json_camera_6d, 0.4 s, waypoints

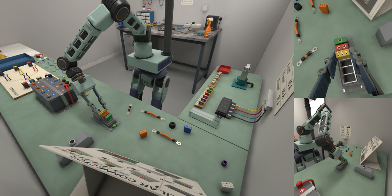R -242 62 701, 53 83 17, -61 52 -60, 34. Base. Camera 1406, -4 -78 -62
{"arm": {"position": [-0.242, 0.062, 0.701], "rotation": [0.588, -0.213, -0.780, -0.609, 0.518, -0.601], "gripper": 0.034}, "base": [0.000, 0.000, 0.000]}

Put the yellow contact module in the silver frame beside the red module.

{"arm": {"position": [-0.241, 0.070, 0.708], "rotation": [0.588, -0.213, -0.780, -0.609, 0.518, -0.600], "gripper": 0.023}, "base": [0.000, 0.000, 0.000]}
